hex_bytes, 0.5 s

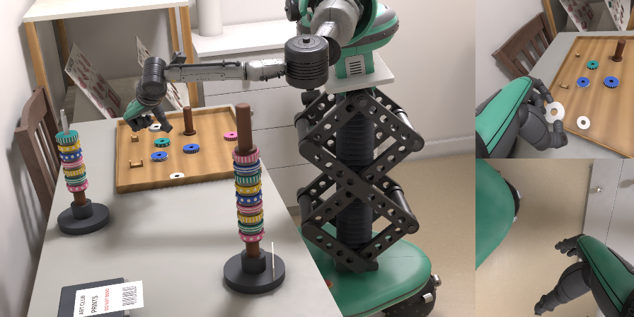R 286 942 2113, 69 70 -18, -59 68 43, 96, tips 15 -12 123, 21 106 124, 4 106 125, -13 107 122, -28 104 102. L -238 539 1391, 22 93 28, 79 0 -61, 19, tips 17 -22 107, 17 -68 107, 6 -44 67, -10 -41 59, -22 -40 54. Base. Camera 1460, -3 41 91, 100 7 0

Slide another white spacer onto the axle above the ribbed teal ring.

80080080080080080000080080080080080080080080080080080080080080080073774164D99A7FC3C9D38800800800800800800800800800800800800800800800800800800
